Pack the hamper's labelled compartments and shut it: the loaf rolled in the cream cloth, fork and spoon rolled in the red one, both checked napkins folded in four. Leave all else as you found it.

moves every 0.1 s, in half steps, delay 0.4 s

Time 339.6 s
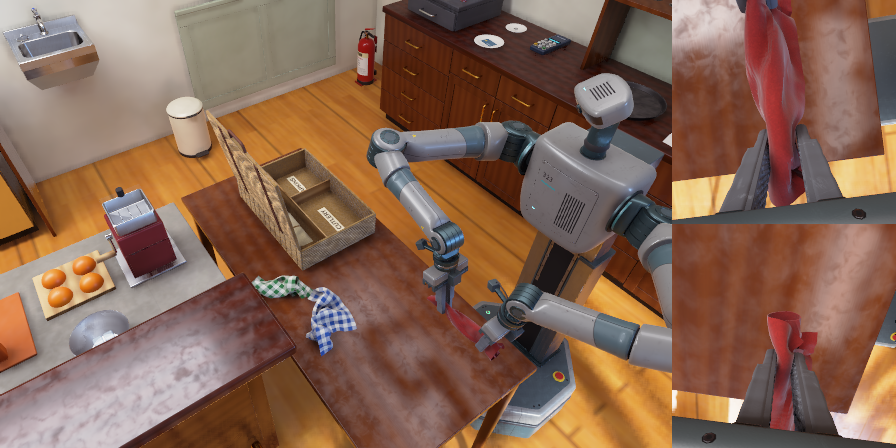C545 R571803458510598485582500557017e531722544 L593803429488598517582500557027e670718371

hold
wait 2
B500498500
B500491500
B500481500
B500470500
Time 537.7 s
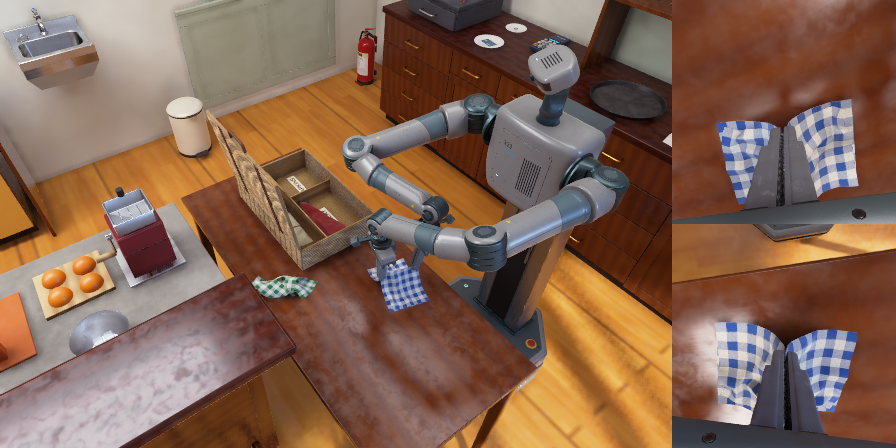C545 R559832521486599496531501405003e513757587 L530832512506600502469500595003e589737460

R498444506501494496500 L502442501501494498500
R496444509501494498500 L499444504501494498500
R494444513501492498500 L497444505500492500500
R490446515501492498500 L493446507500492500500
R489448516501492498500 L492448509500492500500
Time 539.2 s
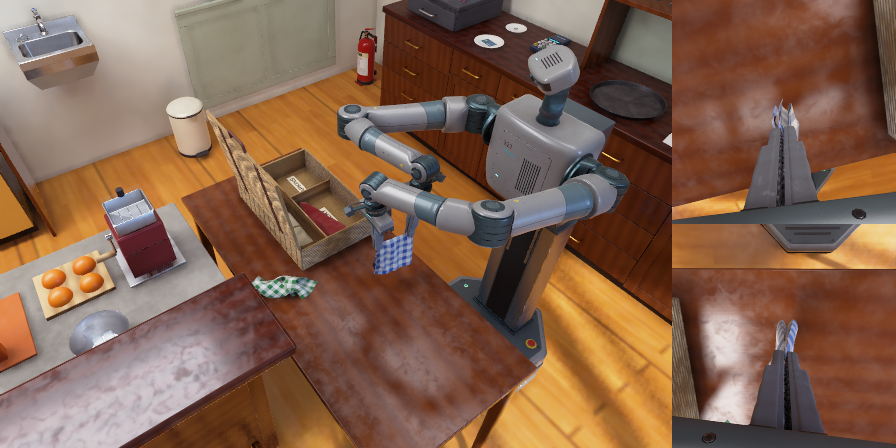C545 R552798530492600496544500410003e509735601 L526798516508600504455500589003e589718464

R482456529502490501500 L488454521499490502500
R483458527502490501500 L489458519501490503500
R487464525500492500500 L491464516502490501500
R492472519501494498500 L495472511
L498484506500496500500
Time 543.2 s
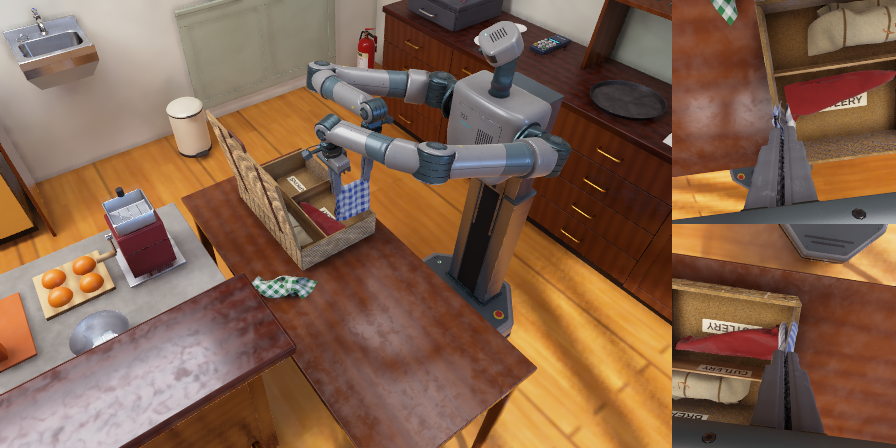C545 R516781583493600496556500417003e482724656 L491781566507600505444500583003e560710512

B500435500
B500436499
B500437500
B500440500
B499443500
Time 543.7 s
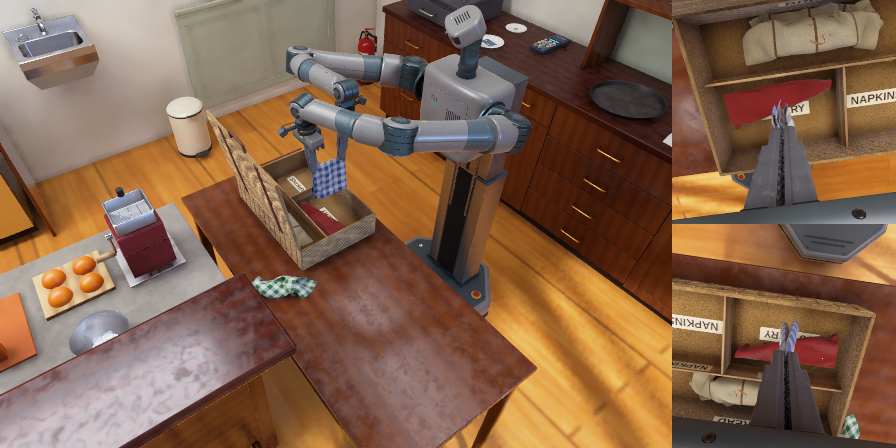C545 R496781613493600496556500417003e462724686 L471781596507600505444500583003e539710542

B499446499
B500450500
B501455500
B500461500
B500466499
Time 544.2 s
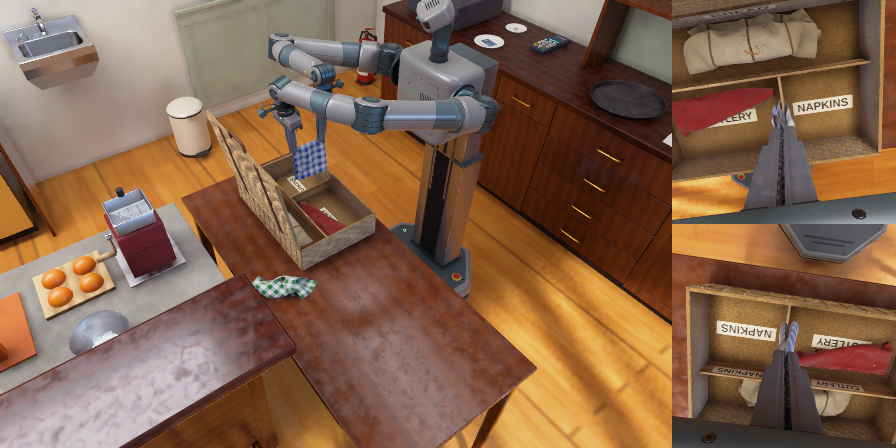C545 R477781641493600496555500417003e443724713 L452781623507600505444500583003e520710570

B500472500
B500478500
B500484500
B500490500
hold
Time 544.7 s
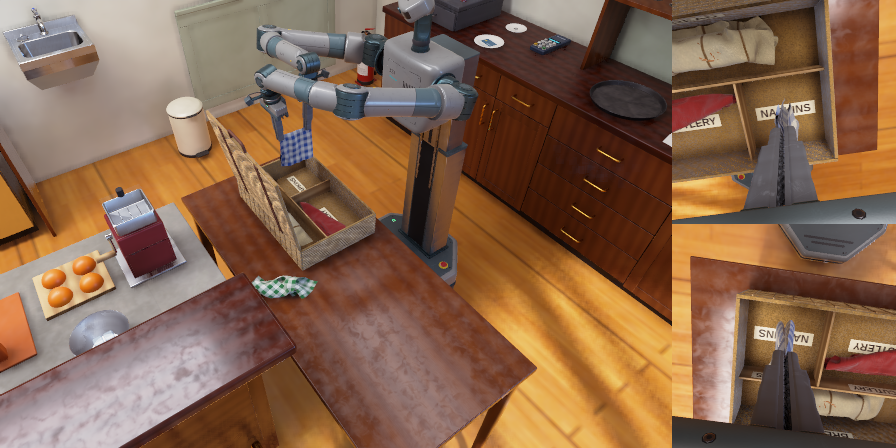C545 R464781659493600496555500417003e429724733 L439781642507600505444500583003e507710589

hold
hold
hold
hold
hold
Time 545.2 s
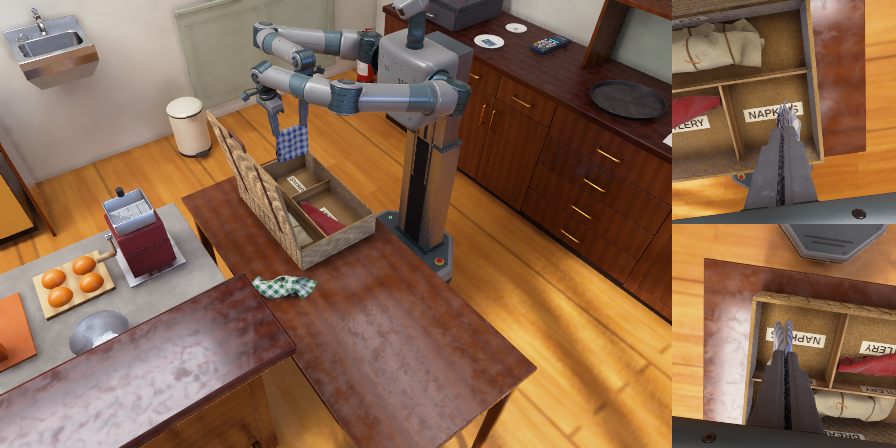C545 R461781664493600496555500417003e425724739 L436781647507600505444500583003e502710595

hold
hold
hold
hold
hold
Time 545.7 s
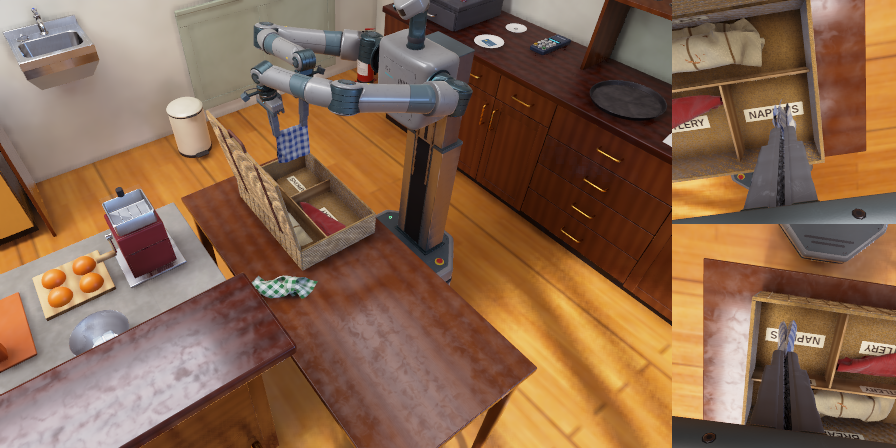C545 R461781664493600496555500417003e425724740 L436781647507600505444500583003e502710596

hold
hold
hold
hold
hold
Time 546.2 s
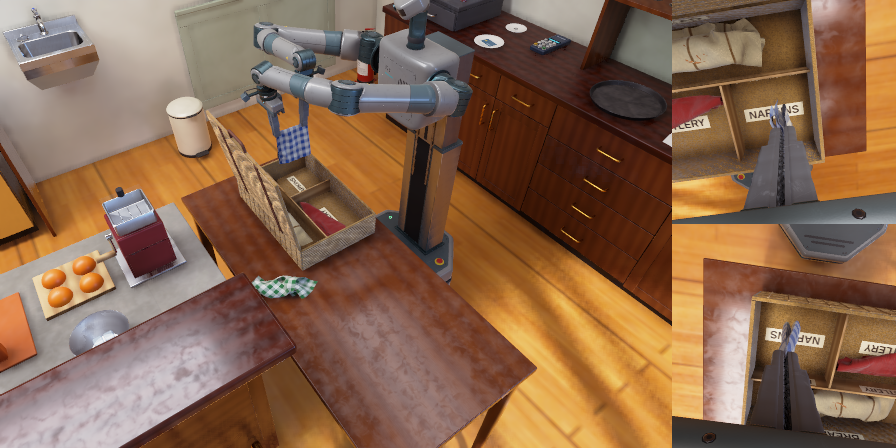C545 R461781664493600496555500417003e425724739 L436781647507600505444500583003e502710596

hold
hold
hold
hold
hold
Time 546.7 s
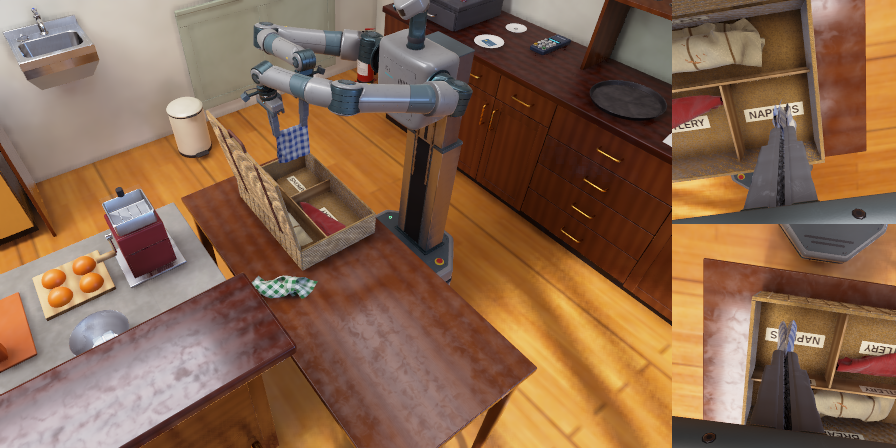C545 R461781664493600496555500417003e425724740 L436781647507600505444500583003e502710596

hold
hold
hold
hold
hold
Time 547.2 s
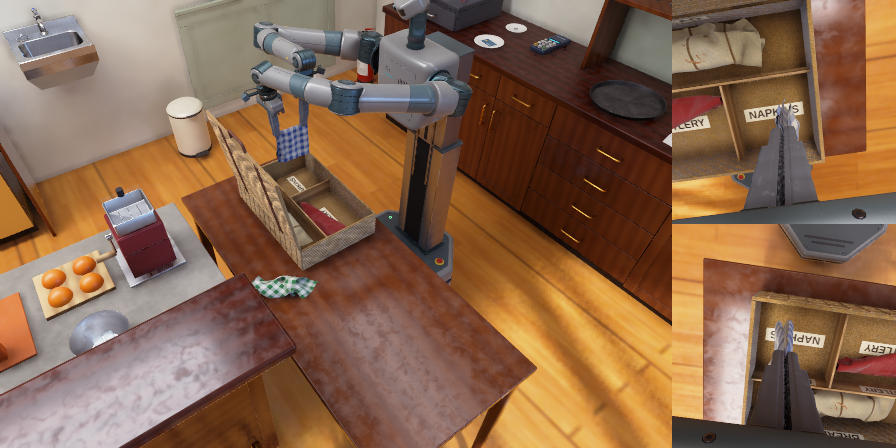C545 R461781664493600496555500417003e425724740 L436781647507600505444500583003e502710596

hold
hold
hold
hold
hold
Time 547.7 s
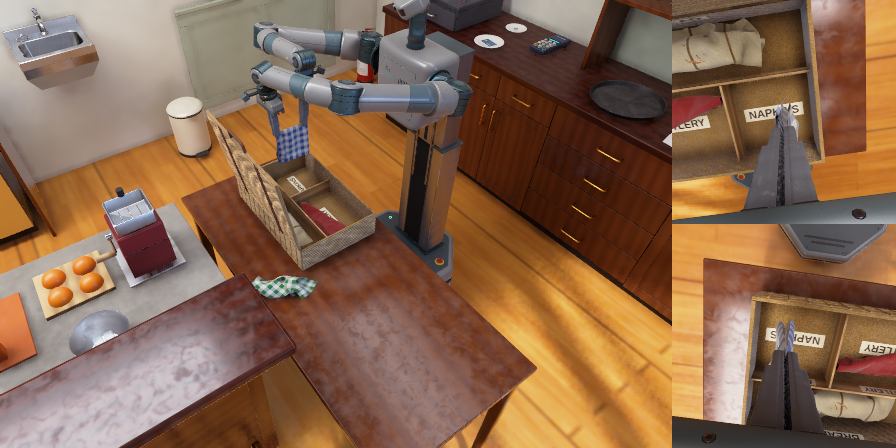C545 R461781664493600496555500417003e425724740 L436781647507600505444500583003e502710596

R501506503 L501506503
R497516508 L497514508
R492528512 L494528513
R490536515499498502500 L490536515499500502500
R489542516 L489542516
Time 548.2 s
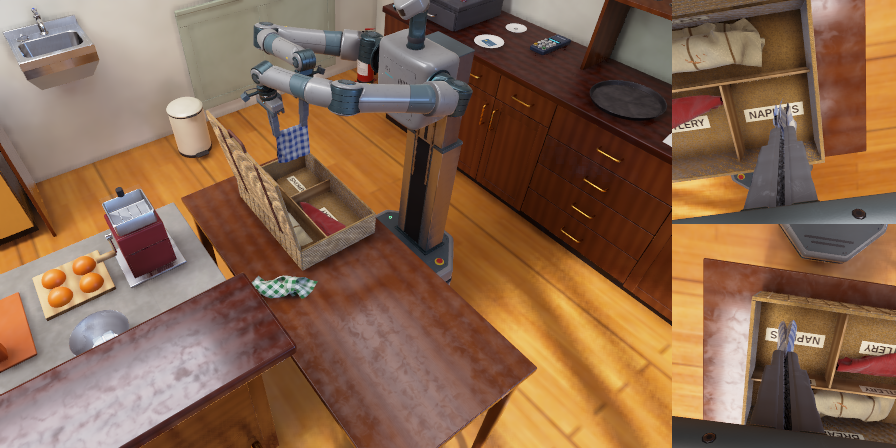C545 R461781664493600496555500417003e425724740 L436781647507600505444500583003e502710596

R490544515 L489544516
R491544513499500502500 L490544515
R494546513 L493546514501498503500
R494546513499498502500 L495546511
R494546513499498502500 L496546509
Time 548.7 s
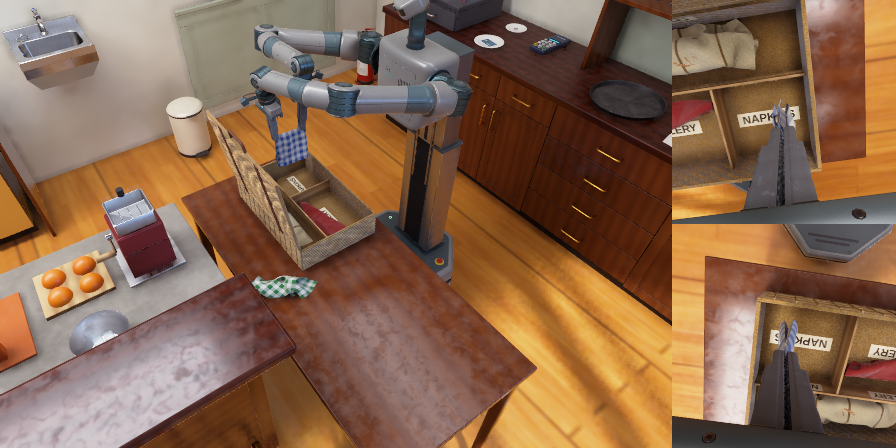C545 R458788667493600495556500417003e425729743 L434788649507600505444500583003e500713599

R494546508 L494546508499500502500
R497548508 L496546509
R498548506 L497548508498500503500
R500548507 L498548506
R498548506 L499548504
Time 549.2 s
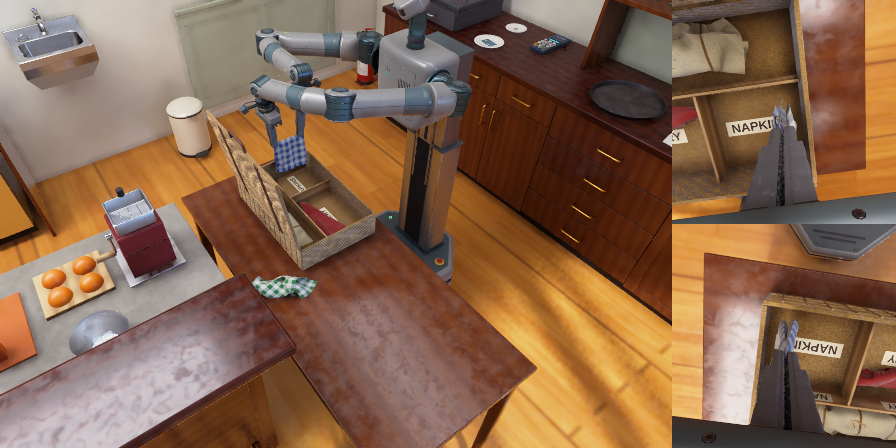C545 R456799669492600495557500418003e425736748 L431799652506600505443499582003e498720601

R499546504 L499546504
R501538503 L501538503499500502500
R502528501 L502530501
R504516501
L504506501
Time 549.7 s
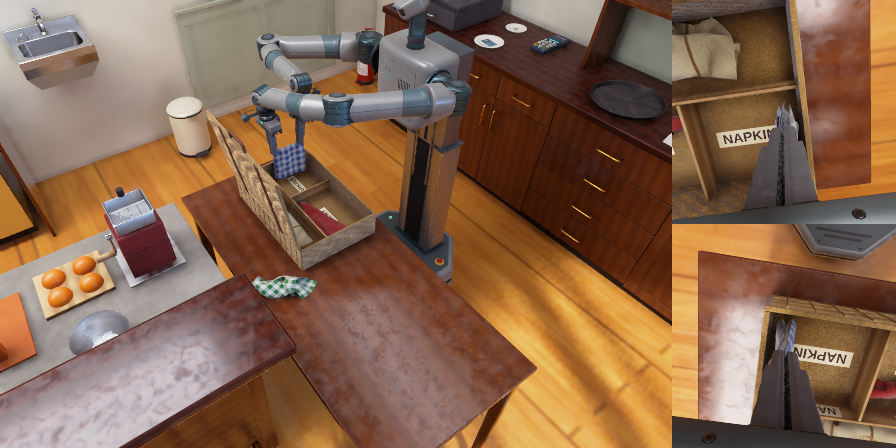C545 R455810671492600495557500418003e426742751 L430810654505600504443500582003e497726604

hold
R503498499
hold
hold
hold
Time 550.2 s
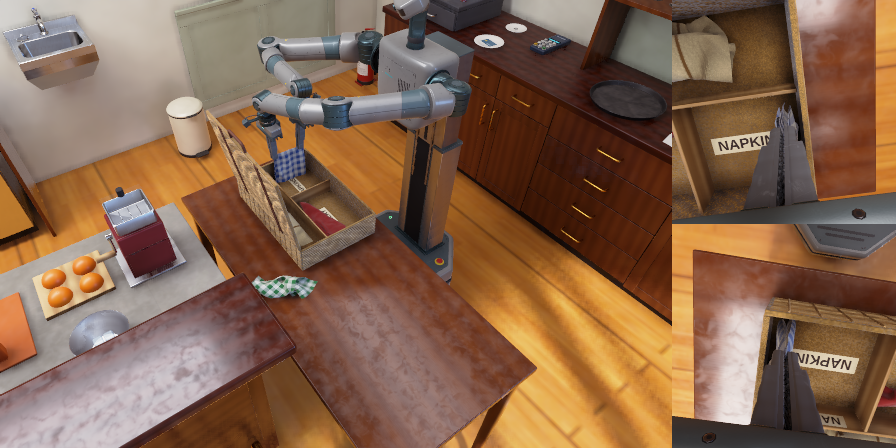C545 R455815671492599495557500418003e427746752 L430815654504600503443500582003e496730605

hold
L504496501
hold
hold
hold
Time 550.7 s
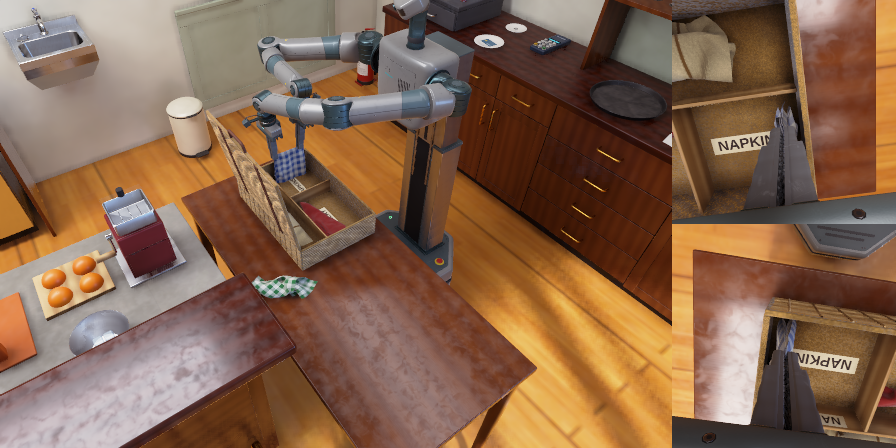C545 R455815671492599495557500418003e427746752 L430815654504600503443500582003e496730605

L503498499
R503502499 L504502498
R504508498 L504506498
R505512496 L505510496
R506512495e499502494 L505512496
R506510495 L506512495
R506510495 L508512496
R505510496 L509512494
R506512495 L507512493
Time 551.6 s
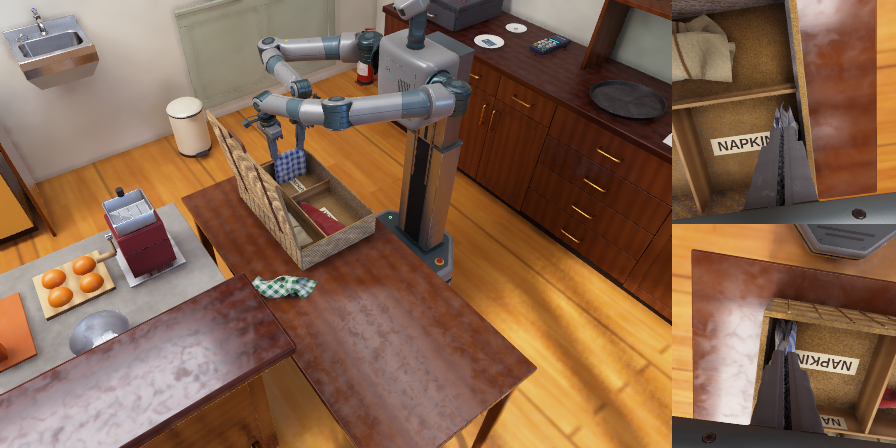C545 R455816671492599495557500418003e427747752 L430816654504600503443500582003e496730604

R506512495 L507510493
R507512493 L507510493
R507510493 L507510493
R507510493 L507510493
R507508493 L507508493
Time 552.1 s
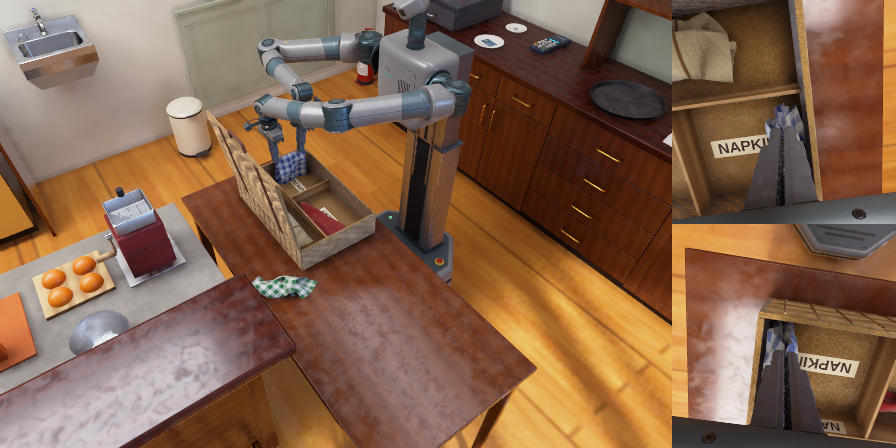C545 R455819670492600495557500418003e426748750 L431819653504600503443500582003e496732603

R510508492 L507508493
R510508492 L508508491
R508510491 L510508492
R508510491 L510508492
R508508491 L508508491
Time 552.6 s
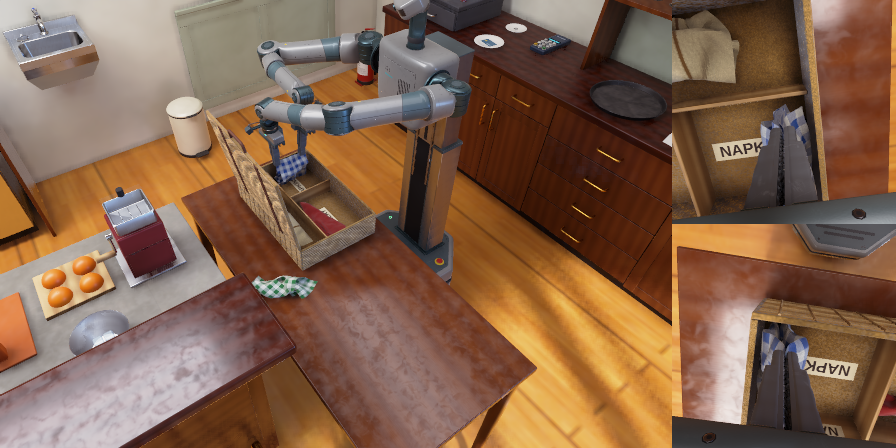C545 R456821669492600495557500418003e426750749 L432821652504600503443500582003e497733602

R510508492 L508508491
R510508490 L510508490
R510508490 L510508490
R510506490 L510508490
R508506491 L510508490
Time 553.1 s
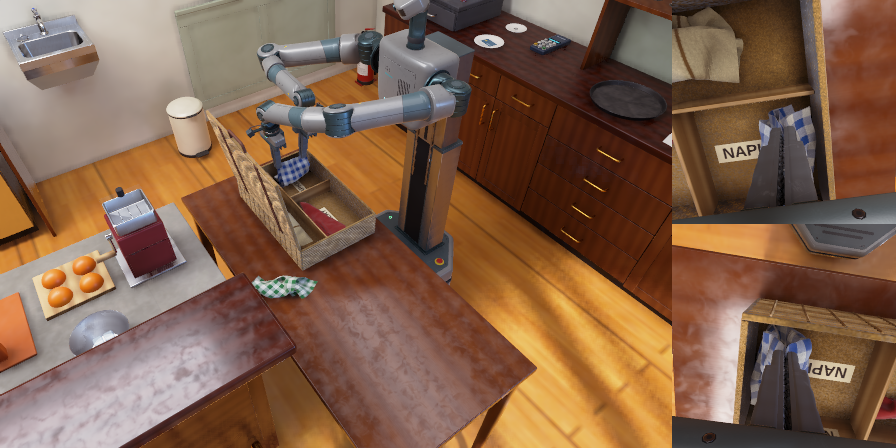C545 R458824667492599495557500418003e426752746 L433824650504600503443500582003e497734600

R508508491 L508506491
R508508491 L508506491
R510508490 L508506491
R510508490 L510508490
R510508490 L510508490
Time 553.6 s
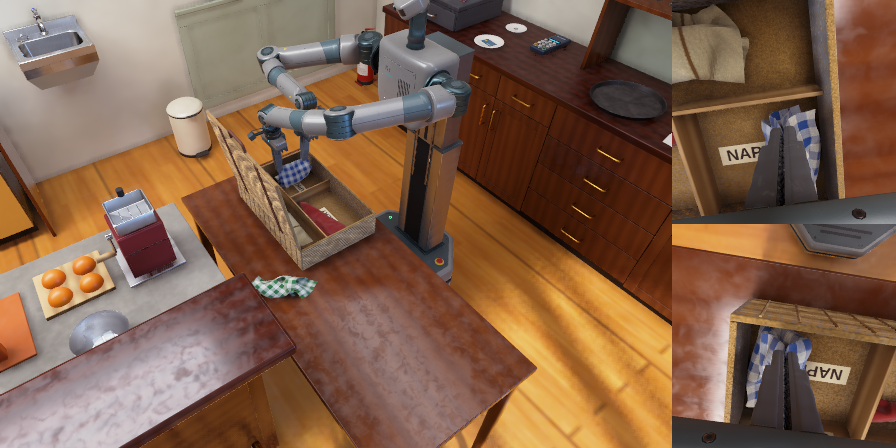C545 R459826665492599495557500418003e426753743 L434826648504600503443500582003e498735598

R508508491 L510508490
R508508491 L510506492
R508506491 L510506492
R508506491 L508506491
R510506490 L508508491
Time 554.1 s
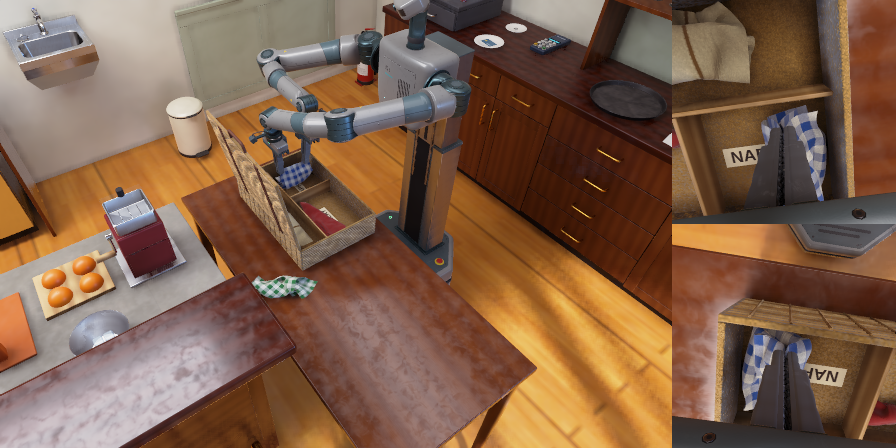C545 R460828663492600495557500418003e426755741 L436828646504600503443500582003e499736596

R510508490 L510508490
R510508490 L510508490
R508508491 L510506490
R510508492 L510506490
R510508492 L510506490
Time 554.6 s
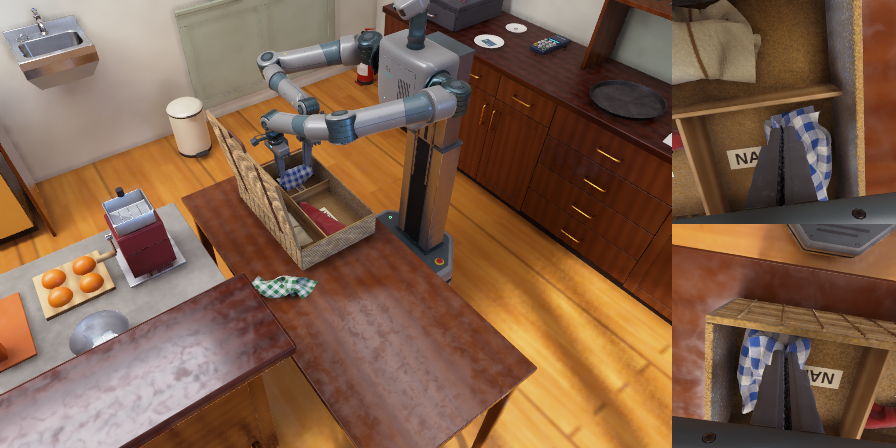C545 R461830661492599495557500418003e426757738 L437830644504600503443500582003e500737594

R510508490 L510508490
R510508490 L508508491
R510506490 L508508491
R508506491 L508508491
R508506491 L511506491
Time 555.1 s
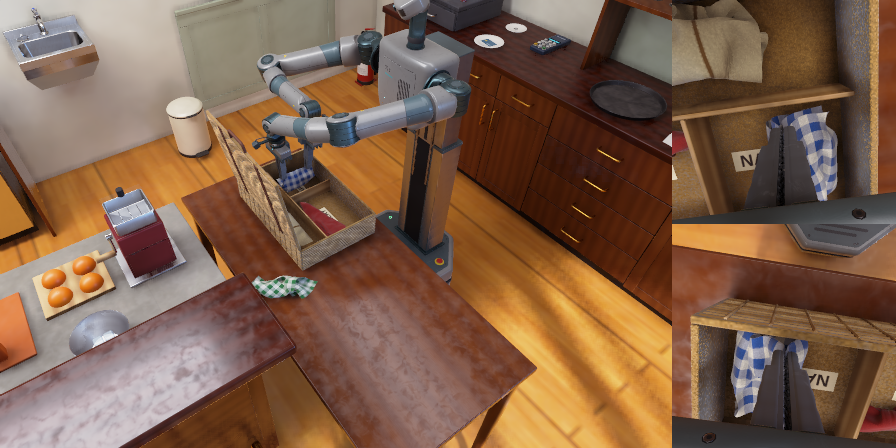C545 R463832659492600495557500418003e427759736 L438832642504600503443500582003e501737592

R508508491 L511506491
R510508490 L510506490
R510508490499500502500 L508508491
R510508490 L508508491
R508508491 L508506491
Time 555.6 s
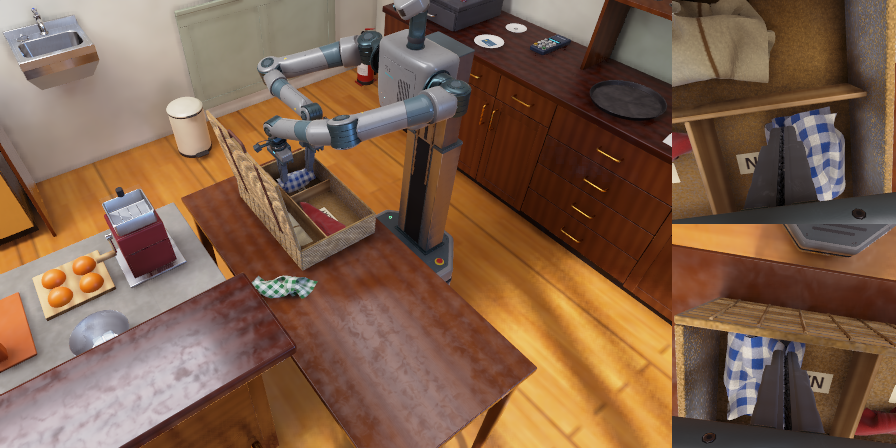C545 R464834657492600495557500418003e427760733 L440834640504600503443500582003e501738590

R508508491 L510506490
R510506490 L510506490
R510506490 L510508490
R510506490 L510508490
R508508491 L510506490
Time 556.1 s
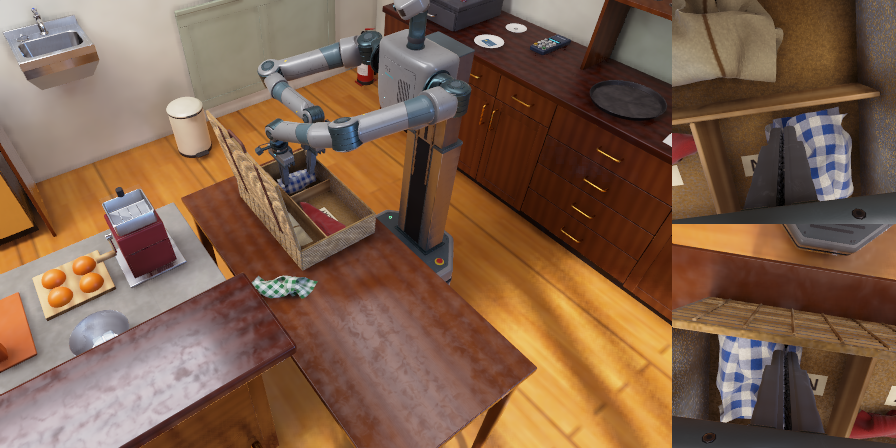C545 R466836655491599494556500417003e428762731 L441836638504600503443500582003e502739588

R508508491 L510506490
R508508491e501500488 L508506491
R510506490 L508508491
R510506490 L508508491
R510506490 L510508490
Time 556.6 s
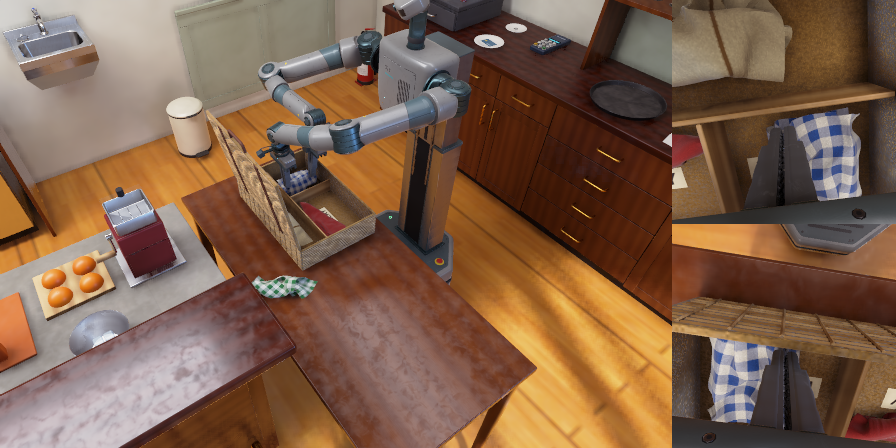C545 R467838653491599494556500417003e428764728 L442838636504600503443500582003e503740586

R508508491 L510506490
R508508491 L510506490
R510508492 L508506491
R510508492 L508508491
R510508490 L508508491
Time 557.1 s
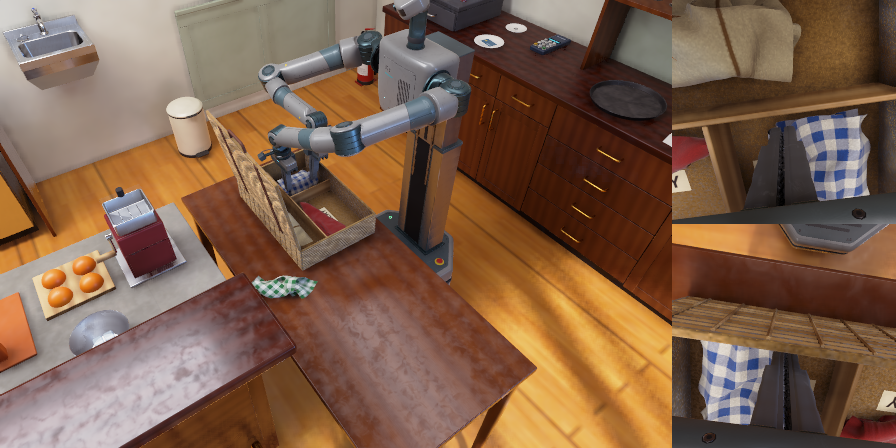C545 R468840651491599494557500418003e428764725 L444840634504600503443500582003e504741584

R510506490 L510508490
R510506490 L510506490
R508506491 L510506490
R508508491 L508506491
R508508491 L508506491
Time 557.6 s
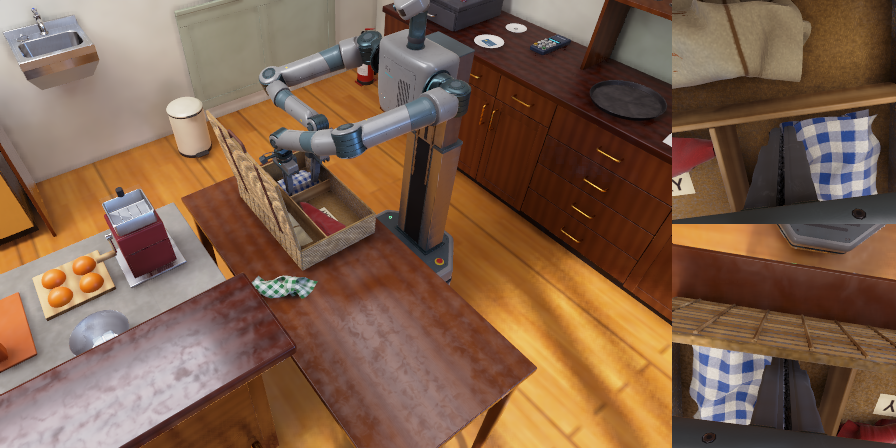C545 R470842649491599494556500417003e429766723 L445842632504600503443500582003e505742583

R510508490 L510508490
R510506490 L510508490
R510506490 L510508490
R507504493 L507504493
hold
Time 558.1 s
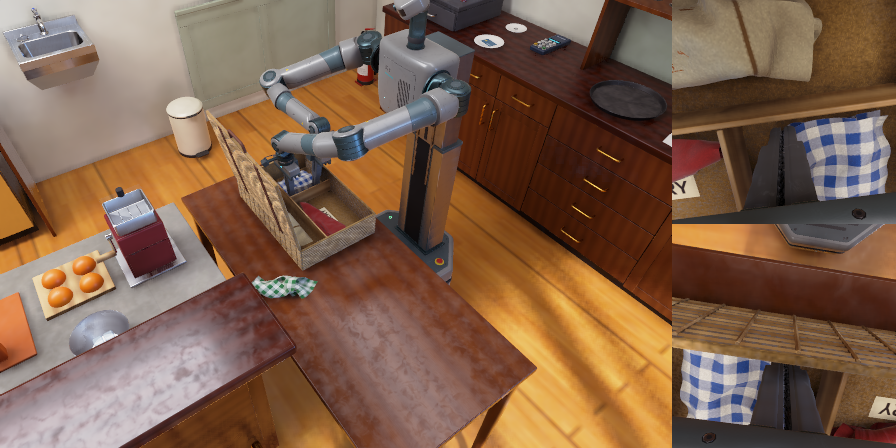C545 R471844647491599494556500417003e430768721 L446844630504600503443500582003e506743581

hold
hold
R503502499500500500510 L503498499500500500510
L504498498
R503504499501500498511 L505498496500500500516
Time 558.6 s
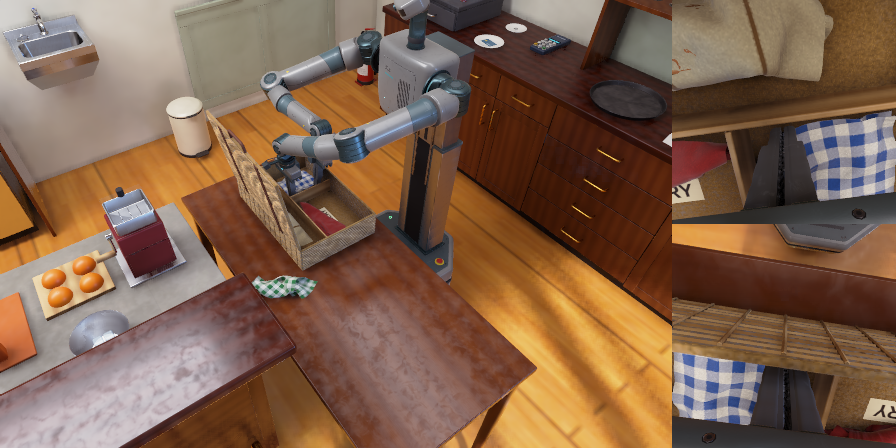C545 R472845646491599494557500418003e431769719 L448845629504600503443500582003e507744579

R505500496 L506496495
R506500495 L507496493
R509496494 L507496493
R508494496 L507494493
R505490496 L505490496
R504486498500500500503 L504486498500500500503
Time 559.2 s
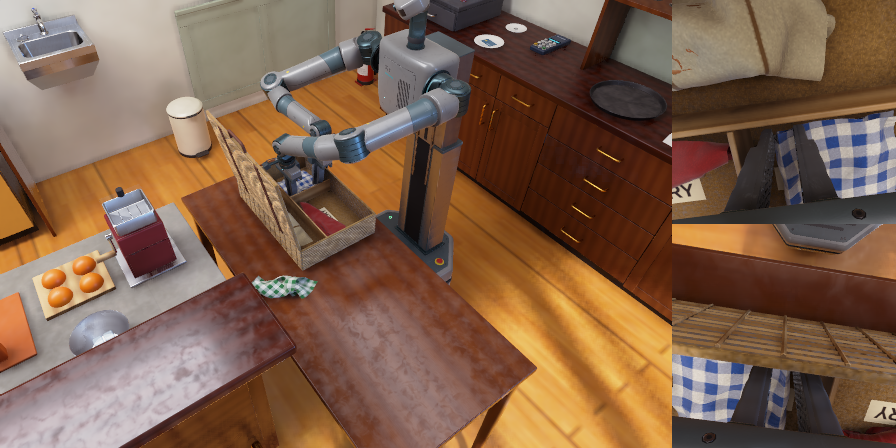C545 R472846645492599494556500417022e431770718 L448845628504600503443500582022e507744579

R503484499 L504484501
R503484499 L504484501
R503484499 L502484501
R503484499 L502484501
R503488499 L502488501
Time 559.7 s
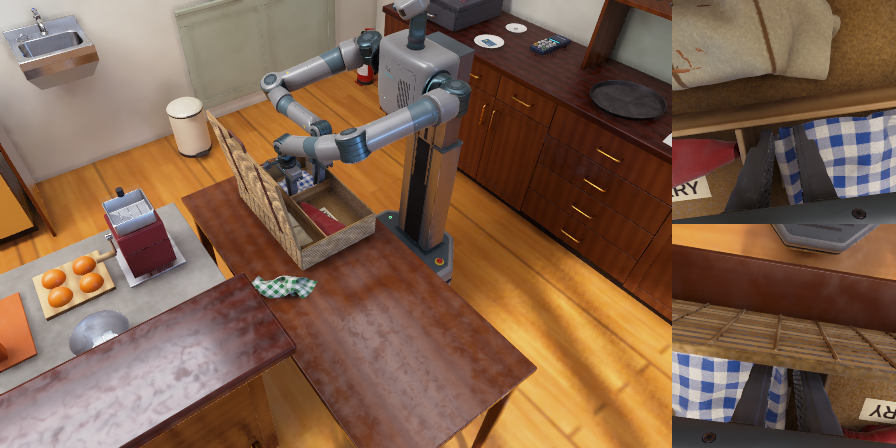C545 R473845644492600494557500417025e431769717 L449844627504600503443500582025e508743578

L503492499
hold
L503496499
hold
hold
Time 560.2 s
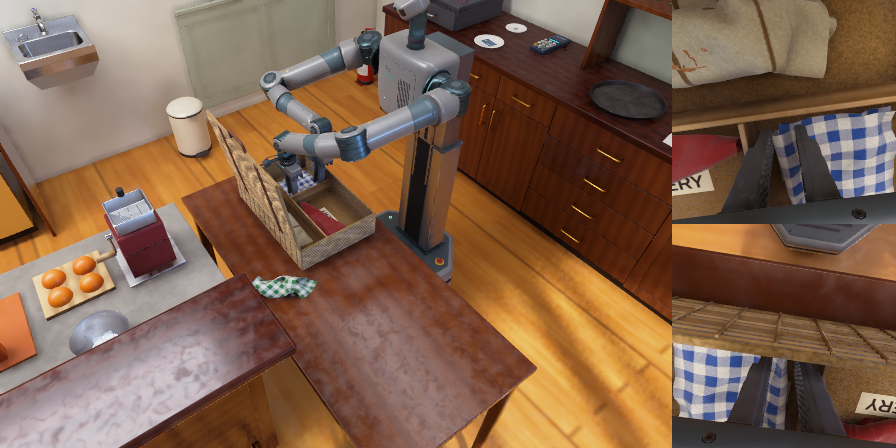C545 R473842644492600494556500417025e430768717 L449841627504600503443500582025e508741577

R502482501 L502484501
R501466503 L502468501
R498444503499498502500 L501448503
R498432506499498502504e488452499 L499434504500500500504
R498422506e487448501 L499424509
R497420508501500498507e488448504 L499420509500500500507
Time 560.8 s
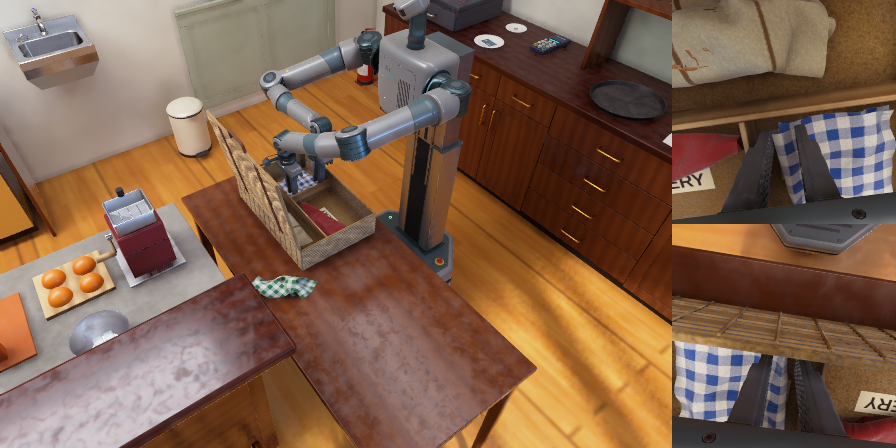C545 R473840644492600494556500417025e430767717 L449840627505600503443500582025e508740577

R496418509e489448505 L496418509
R495420511505500496516 L496420509500500500517
R496420512503500495500 L495420511499500502500e498452511
R498420513505500493527 L492418512498500503526e499450512
R504420519506500492500 L487420505497500505500e498452513
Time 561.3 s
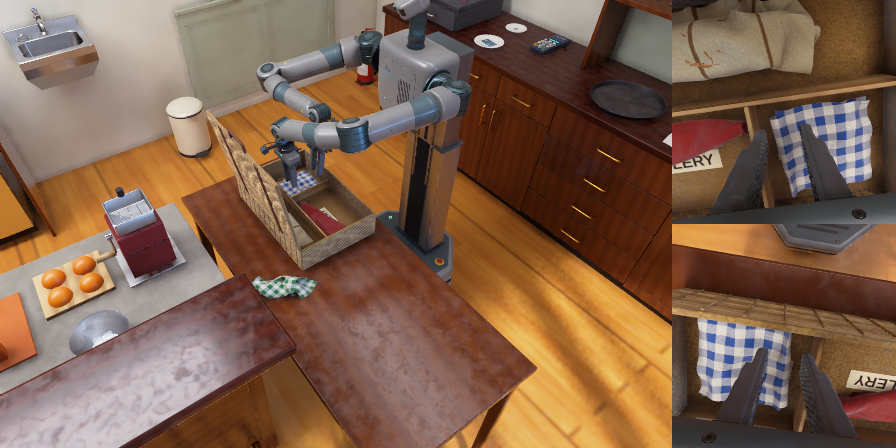C545 R472826646492599494557500418036e428758717 L448825629504600503443500582036e509732577

R509424523508500491511 L482424502497500505511e500454514
R512436521507500493500 L481436499497500505500e498466513
R511452515506500495500 L484452499497500505500
R508472510 L491472499
L497486498
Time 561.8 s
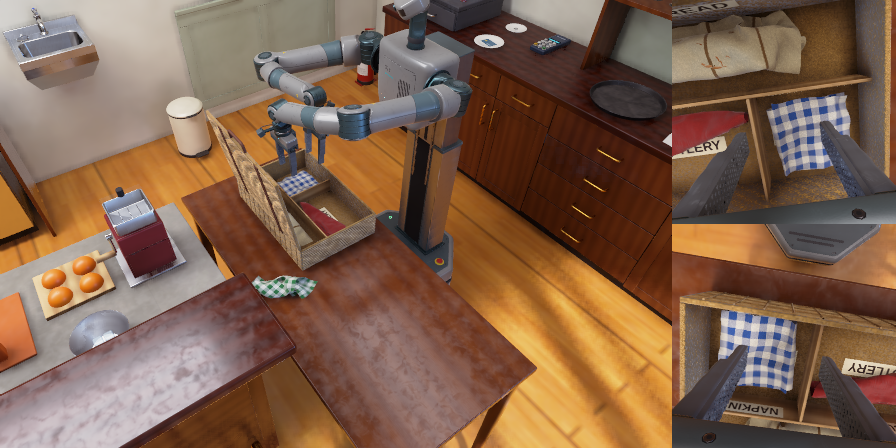C545 R471809649496600497557499418090e426747720 L445809630502600502443500582091e509721578

hold
hold
hold
B500502500
B500509500
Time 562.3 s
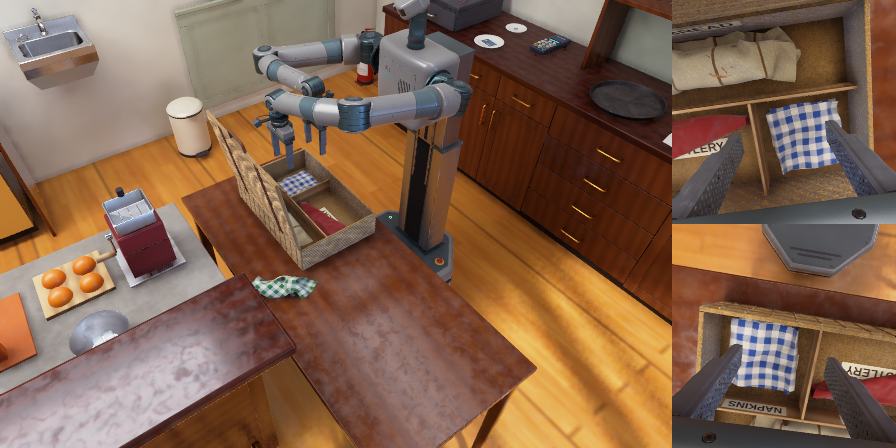C545 R473801652500600500557500418090e425741721 L442801630500600500443500582091e509715580

B500520500
B500531500
B500541500
B500549500
B500555500
B500560499
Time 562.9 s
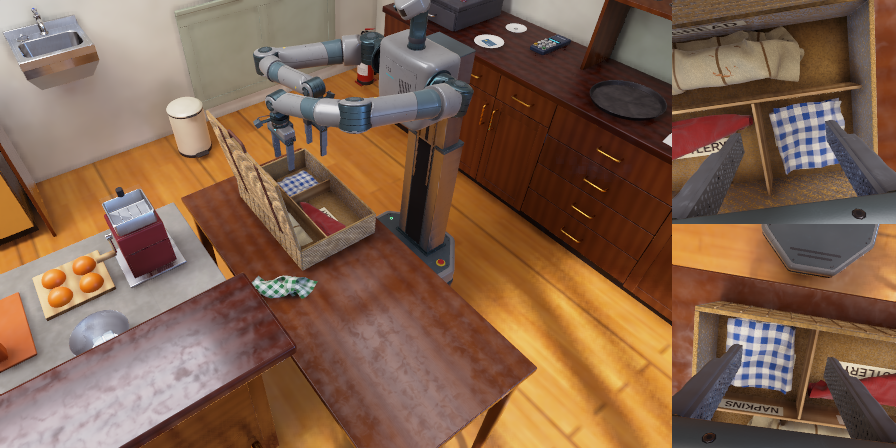C545 R474801649500600500557500418090e427741717 L444801628500600499443501582091e511715576

B500564499
B500567500
B500567500
B500565500
B500562500
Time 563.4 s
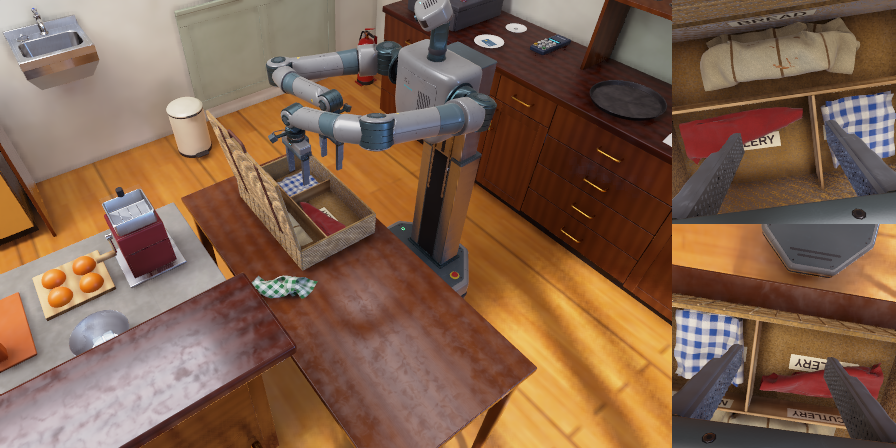C545 R490801626500600500557500418090e443741694 L460801604500600500443500582091e527715554

B500558500
B500551500
B500543500
B500534500
B500524500
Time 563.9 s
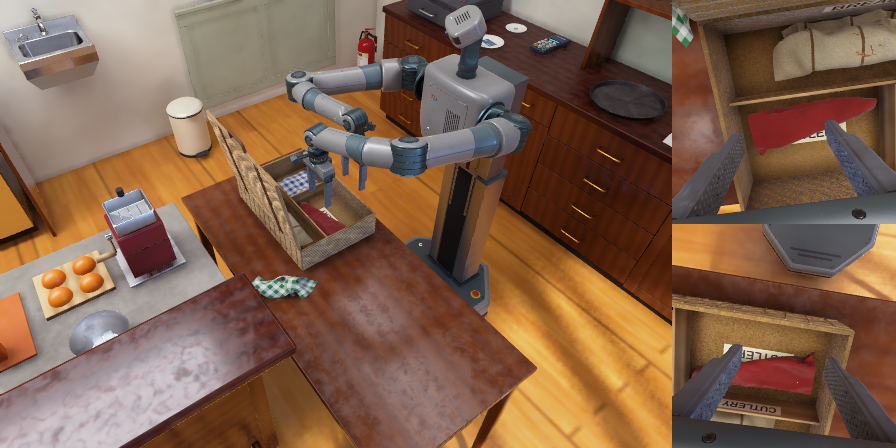C545 R511801596499600500557501418090e463741665 L480801574500600500443500582091e547715524

B500514500
B501507500
B506511500
B513523500
B520536499
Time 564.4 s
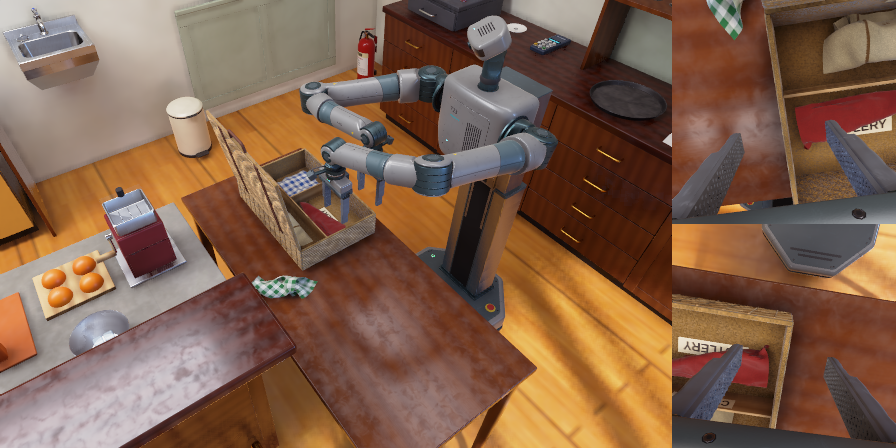C545 R523801578499600501557501418090e475741647 L493801556500600500444499583091e559715506

B524545499
B526549500
B525547500
B521539500
B515528500
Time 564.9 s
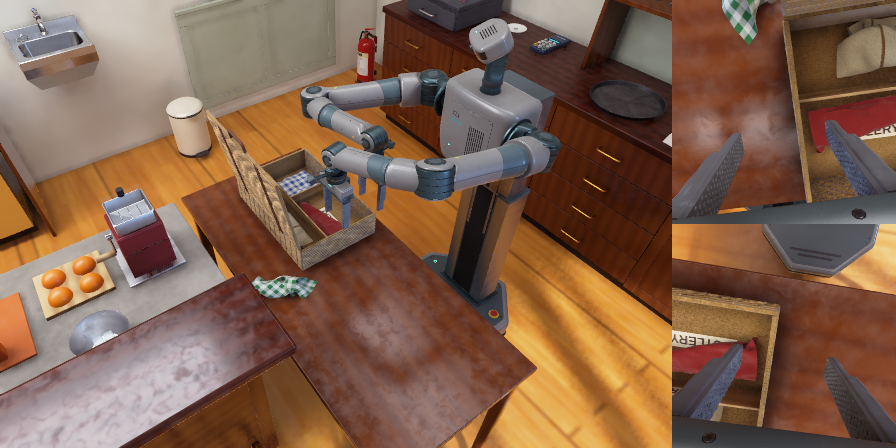C545 R524801569500600499557500418090e477741636 L493801548500600499444501583091e560715495

B508514500
hold
hold
hold
hold
